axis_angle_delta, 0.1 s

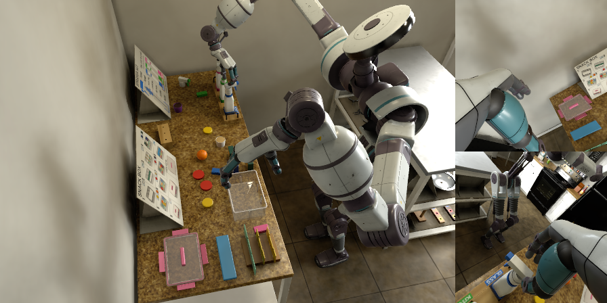R 531 -520 254, 2 0 -100, -43 90 -1, 39, tips 21 28 153, 34 88 155, 9 87 155. L 663 444 635, 0 0 -100, -100 0 0, 119, tips 21 14 152, 30 -130 154, 6 -130 154. Base. Camera 839 1047 1398, -12 -67 -73, -98 21 -3

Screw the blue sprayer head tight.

right position: 0.1 0.2 0.0; rotation: -0.02 0.04 1.00 28.6; thumb: 0.0 0.0 0.0; middle: 0.0 0.0 0.0
left position: 0.1 0.2 -0.1; rotation: -0.88 0.42 0.20 0.1
base: 0.0 0.0 0.0
